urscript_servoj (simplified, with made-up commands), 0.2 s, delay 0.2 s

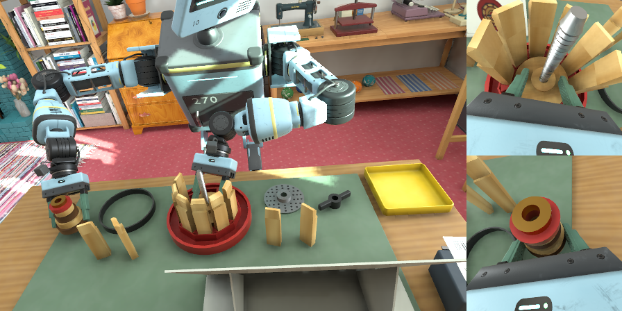R joints 136 74 -121 109 -119 28 36, 600 -381 57, 73 22 -65, 29 -96 0, 71. L joints 117 24 -96 112 -143 71 81, 573 3 81, 72 -24 -65, -32 -95 0, 60. Torso joints 379. Base. Camera 1116 170 644, -79 -11 -60, -6 99 -12
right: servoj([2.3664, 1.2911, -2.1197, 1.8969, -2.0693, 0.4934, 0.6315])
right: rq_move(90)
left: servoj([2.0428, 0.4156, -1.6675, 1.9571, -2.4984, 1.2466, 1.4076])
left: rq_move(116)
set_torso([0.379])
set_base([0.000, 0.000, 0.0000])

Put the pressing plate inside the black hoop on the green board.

right: servoj([2.3677, 1.2931, -2.1188, 1.8992, -2.0700, 0.4941, 0.6317])
right: rq_move(112)
left: servoj([2.0361, 0.4117, -1.6717, 1.9528, -2.5165, 1.2446, 1.4117])
left: rq_move(176)
